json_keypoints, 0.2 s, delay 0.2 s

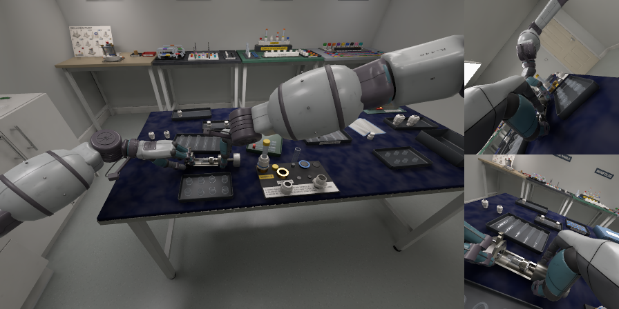R 788 21 35, 0 21 -98, 100 1 0, 26, tips 22 24 153, 23 84 155, 9 56 78. L 750 159 41, 26 -57 -78, 5 82 -57, 13, tips 21 -34 153, 23 -82 155, 9 -55 93. Base. Head -1 40. Camera 256 -1 504, 76 -2 -65, -2 -100 0
{"right": {"points": [788.1, -3.8, 152.3, 765.0, 21.0, 34.9, 810.6, 21.3, 34.9], "thumb": [21.8, 24.0, 152.9], "index": [22.6, 84.2, 154.6], "middle": [8.7, 55.7, 78.4]}, "left": {"points": [718.9, 226.5, 135.0, 750.9, 172.3, 31.4, 749.2, 145.0, 50.5], "thumb": [21.1, -34.3, 153.5], "index": [22.9, -81.7, 154.9], "middle": [8.7, -54.5, 92.8]}, "base": [0.0, 0.0, 0.000], "head": [-0.023, 0.703]}

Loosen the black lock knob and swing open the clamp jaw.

{"right": {"points": [787.5, -3.7, 152.3, 772.1, 21.1, 34.9, 802.5, 21.5, 35.0], "thumb": [23.6, 56.2, 144.5], "index": [27.9, 52.7, 143.6], "middle": [8.7, 55.8, 78.3]}, "left": {"points": [717.9, 226.4, 134.0, 750.1, 169.8, 32.2, 748.6, 146.3, 48.8], "thumb": [21.1, -38.8, 153.5], "index": [22.9, -78.2, 154.9], "middle": [8.7, -54.5, 92.7]}, "base": [-0.1, -0.1, 0.000], "head": [-0.026, 0.704]}
